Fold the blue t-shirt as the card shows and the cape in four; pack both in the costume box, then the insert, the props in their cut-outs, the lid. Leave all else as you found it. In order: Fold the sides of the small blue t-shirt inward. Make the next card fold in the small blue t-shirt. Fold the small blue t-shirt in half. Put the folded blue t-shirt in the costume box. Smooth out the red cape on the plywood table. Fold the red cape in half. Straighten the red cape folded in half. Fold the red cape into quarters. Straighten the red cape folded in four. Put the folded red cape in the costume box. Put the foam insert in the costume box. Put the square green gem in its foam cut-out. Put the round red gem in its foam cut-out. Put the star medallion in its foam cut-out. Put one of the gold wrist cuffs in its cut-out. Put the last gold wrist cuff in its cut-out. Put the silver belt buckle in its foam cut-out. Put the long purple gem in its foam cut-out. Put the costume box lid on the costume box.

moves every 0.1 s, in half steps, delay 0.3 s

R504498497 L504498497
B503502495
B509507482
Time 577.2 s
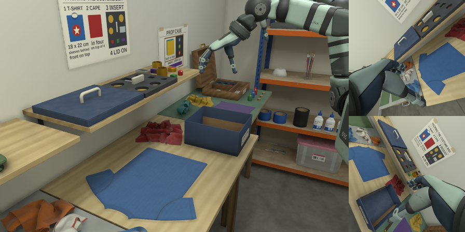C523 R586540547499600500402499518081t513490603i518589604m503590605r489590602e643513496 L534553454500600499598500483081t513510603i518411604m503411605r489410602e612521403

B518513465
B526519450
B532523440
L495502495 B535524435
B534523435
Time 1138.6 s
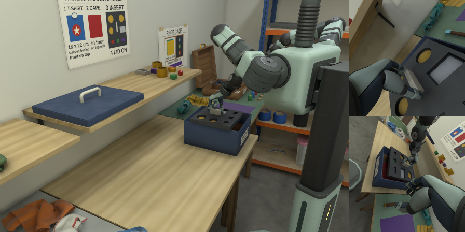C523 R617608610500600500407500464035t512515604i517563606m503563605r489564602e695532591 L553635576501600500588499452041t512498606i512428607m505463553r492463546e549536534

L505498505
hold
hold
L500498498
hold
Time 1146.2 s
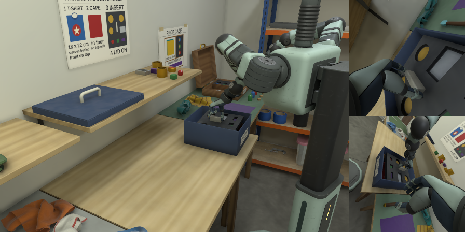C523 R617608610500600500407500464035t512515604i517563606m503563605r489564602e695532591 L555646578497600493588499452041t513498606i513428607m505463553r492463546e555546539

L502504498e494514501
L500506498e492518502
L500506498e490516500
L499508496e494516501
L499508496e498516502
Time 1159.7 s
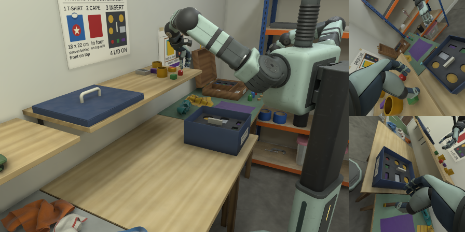C523 R617608610500600500407500464035t512515604i517563606m503563605r489564602e695532591 L510576574500600500451501413044t513489604i519432605m505432605r492466555e513520485

L471514506
L478512504500502500500
L486508503
L492506500
hold
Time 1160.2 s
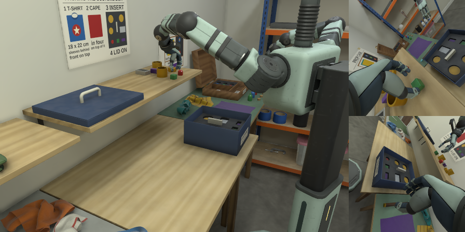C523 R617608610500600500407500464035t512515604i517563606m503563605r489564602e695532591 L500580577500600500448500415044t513489604i519432605m505432605r492466555e513524492

hold
L502498498
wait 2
L500502500
L500504500
L500506502500502500500
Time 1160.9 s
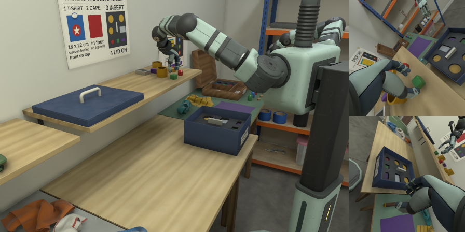C523 R617608610500600500407500464035t512515604i517563606m503563605r489564602e695532591 L499580578500600500448500415044t513489604i519432605m505432605r492466555e513524493

L501506504
L501508504
L500510500
L500510498
L501510496
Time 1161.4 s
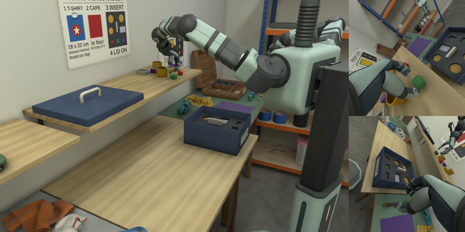C523 R617608610500600500407500464035t512515604i517563606m503563605r489564602e695532591 L499582579500600500447500415044t513489604i519432605m505432605r492466555e513525494

L501510496
L499510496
L500510498
L502510498
L502510498
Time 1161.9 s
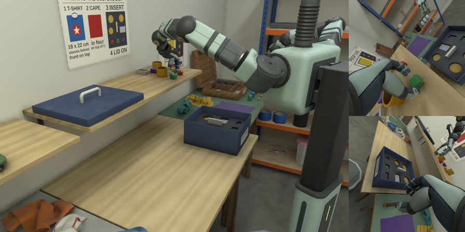C523 R617608610500600500407500464035t512515604i517563606m503563605r489564602e695532591 L499585580500600500447500415044t513489604i519432605m505432605r492466555e512527495

L501510496
L501508496
L501506496
L499504496
hold
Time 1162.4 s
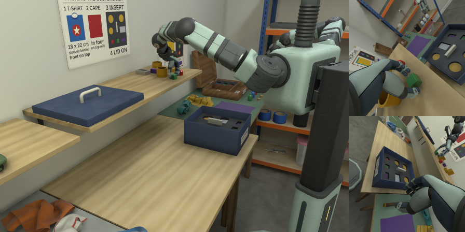C523 R617608610500600500407500464035t512515604i517563606m503563605r489564602e695532591 L499588580500600500447500415044t513489604i519432605m505432605r492466555e511528495

L502500498
hold
hold
hold
hold
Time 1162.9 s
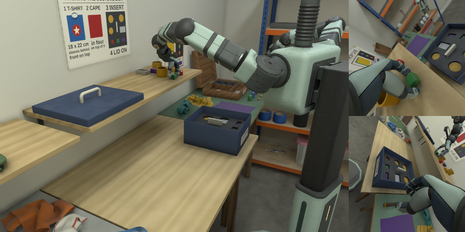C523 R617608610500600500407500464035t512515604i517563606m503563605r489564602e695532591 L499589580500600500447500415044t513489604i519432605m505432605r492466555e511528495

L501498496
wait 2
Lt500498500i500502500m500502500
Lt500495500i500505500m500505500
Lm500505500
Lt500496500i500505500m500505500
Lt500496500i500505500m500505500
Li500505500m500505500
Lt500497500i500505500m500505500
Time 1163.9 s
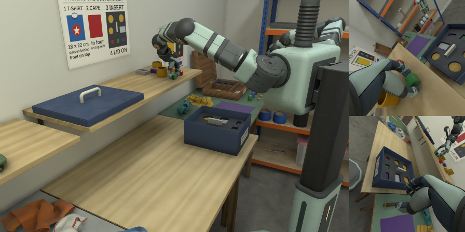C523 R617608610500600500407500464035t512515604i517563606m503563605r489564602e695532591 L499589580500600500447500415035t513485604i519436605m505437605r492466555e511528495

Lt500496500i500505500m500505500
Li500505500m500505500
Lt499500500i500501500m500501500
Lt500495499i500502499m500502499
Lt501489498i500504499m500504498r500500498
